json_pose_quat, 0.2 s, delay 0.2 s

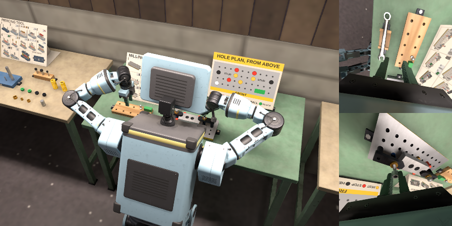R 453 -106 130, 32 29 -90, -67 74 0, 16. L 375 336 167, 0 0 -100, 100 -1 0, 36. Base. Camera -774 -371 1468, 64 25 -73, 33 -94 -4
{"right": {"position": [0.453, -0.106, 0.130], "rotation": [0.208, -0.351, 0.910, 0.079], "gripper": 0.016}, "left": {"position": [0.375, 0.336, 0.167], "rotation": [0.001, 0.710, 0.704, -0.002], "gripper": 0.036}, "base": [0.000, 0.000, 0.000]}

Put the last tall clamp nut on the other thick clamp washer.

{"right": {"position": [0.453, -0.106, 0.119], "gripper": 0.000}}
